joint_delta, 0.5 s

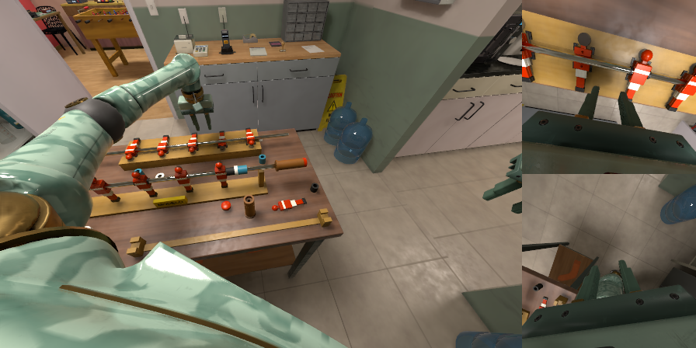R joints 108 60 -99 101 120 -103 89, 507 -345 212, 18 -6 -98, -28 -96 0, 35. L joints 77 52 -65 58 108 -109 72, 559 491 108, 5 3 -100, -56 83 0, 35. Torso joints 371. Base. Head 25 50. Camera 124 33 523, 58 27 -77, 43 -91 0

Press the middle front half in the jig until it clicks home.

R500500500500500500499500 L530356481446422534574500 B500500500 E499500
